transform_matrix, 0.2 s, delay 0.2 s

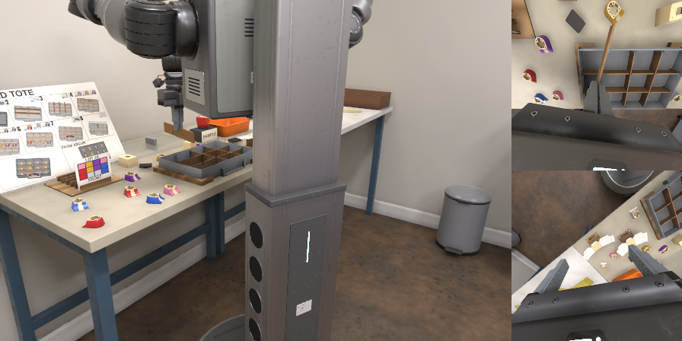R 412 -388 315, 0 0 -100, 0 100 0, 110. L 379 111 149, 1 1 -100, 20 -98 0, 1. Base. Camera -782 494 425, 82 -47 -33, -50 -87 1
right matrix: -1.000 0.000 0.000 0.412 0.000 1.000 -0.001 -0.388 0.000 -0.001 -1.000 0.315; gripper: 0.110
left matrix: 0.980 0.199 0.006 0.379 0.199 -0.980 0.005 0.111 0.007 -0.004 -1.000 0.149; gripper: 0.001
base: 0.000 0.000 0.000

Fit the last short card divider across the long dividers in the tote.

right matrix: -1.000 0.000 0.000 0.412 0.000 1.000 0.000 -0.388 0.000 0.000 -1.000 0.315
left matrix: 0.914 0.406 0.002 0.351 0.406 -0.914 0.005 0.069 0.004 -0.003 -1.000 0.104; gripper: 0.000
